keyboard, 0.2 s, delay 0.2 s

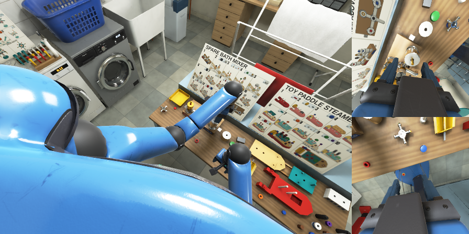R 220 735 129, 0 100 0, 68 0 -73, 60. L 237 705 387, 0 100 0, -36 0 -93, 63. Base. Camera 868, 0 88 47, 100 0 0

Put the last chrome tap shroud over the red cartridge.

R> d10 f1 s11 L> d23 f30 s23 q1
